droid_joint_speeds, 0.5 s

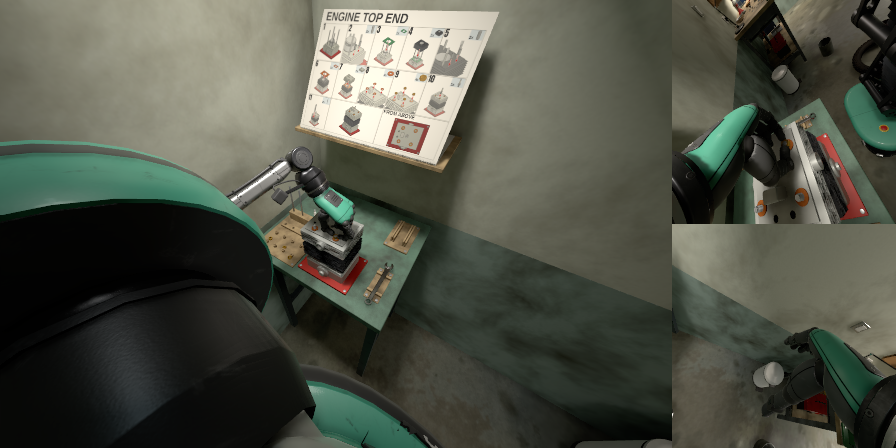R joints 18 73 28 112 78 -103 14, 378 -440 493, 0 0 -100, 100 0 0, 96, tips 15 -12 123, 21 106 124, 4 106 125, -13 107 122, -28 104 102. L joints -7 49 13 110 86 -89 -64, 353 327 189, 1 0 -100, -26 97 0, 2, tips 17 -34 106, 18 -58 108, 7 -45 63, -10 -42 56, -22 -42 51. Torso joints 406. Base. Head 43 45. Camera 64 56 641, 51 48 -71, 68 -73 -1

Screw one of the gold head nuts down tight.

[0.00, 0.01, 0.00, 0.00, 0.01, 0.00, 0.01, 0.00, 0.000, 0.000, 0.000, 0.000, 0.000, 0.000, 0.000, 0.000, 0.000, 0.000, 0.000, 0.000, 0.000, 0.000, 0.000, 0.71, 0.22, -0.80, -0.38, 0.28, -0.44, -0.95, 0.99, 0.000, 0.000, 0.000, 0.000, 0.000, 0.000, 0.000, 0.000, 0.000, 0.000, 0.000, 0.000, 0.000, 0.000, 0.000, -0.001, 0.000, 0.000, 0.000, 0.00, 0.00]
